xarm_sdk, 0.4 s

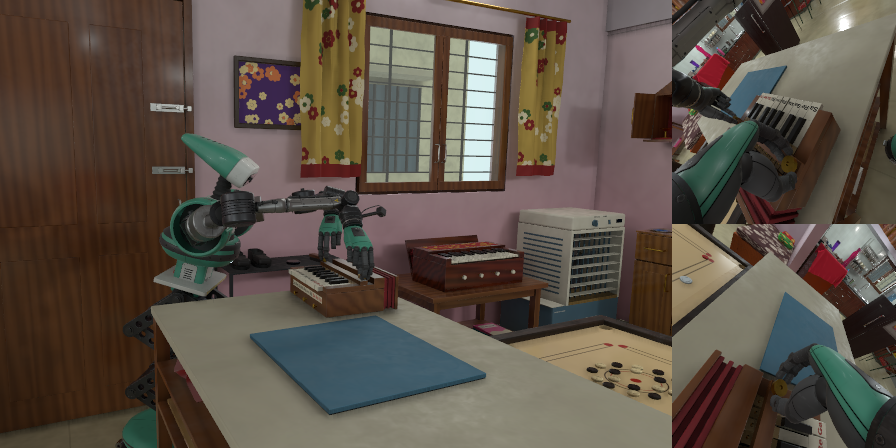R 617 -403 119, -1 0 -100, 35 -94 -1, 24, tips 16 27 125, 24 66 125, 7 67 126, -9 41 57, -22 40 52. L 490 -161 122, 1 1 -100, 5 100 1, 24, tips 15 -27 124, 25 -66 126, 6 -65 126, -9 -40 58, -21 -39 53. Base. Camera 623 -1916 466, -6 99 -13, 100 6 2
right.set_servo_cartesian([616.5, -402.6, 118.8, -179.7, 0.6, 20.5])
right.set_gripper_position(211)
right.move_thumb(16.1, 27.4, 124.7)
right.move_index(23.8, 65.5, 125.1)
right.move_middle(6.5, 66.8, 125.8)
right.move_ring(-9.1, 40.6, 57.0)
right.move_little(-22.0, 40.5, 51.6)
left.set_servo_cartesian([490.2, -161.2, 121.6, 179.6, 0.5, 176.8])
left.set_gripper_position(210)
left.move_thumb(14.9, -26.7, 123.7)
left.move_index(24.9, -65.6, 126.1)
left.move_middle(6.3, -65.2, 125.7)
left.move_ring(-9.3, -39.8, 58.5)
left.move_little(-21.4, -38.9, 53.1)
base.move(0.0, 0.0, 0.0)

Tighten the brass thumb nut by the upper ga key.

right.set_servo_cartesian([616.8, -401.6, 118.2, -179.5, 0.0, 71.6])
right.set_gripper_position(255)
right.move_thumb(15.7, 25.0, 124.7)
right.move_index(23.7, 67.8, 124.9)
right.move_middle(6.5, 69.5, 125.7)
right.move_ring(-10.1, 40.1, 60.6)
right.move_little(-21.0, 39.5, 55.1)
left.set_servo_cartesian([490.8, -161.8, 121.8, 180.2, 0.1, 225.2])
left.set_gripper_position(268)
left.move_thumb(14.9, -24.8, 124.2)
left.move_index(24.4, -70.0, 125.6)
left.move_middle(6.3, -69.0, 125.3)
left.move_ring(-10.3, -40.2, 64.1)
left.move_little(-21.4, -38.9, 56.0)
base.move(0.2, -0.1, 0.0)
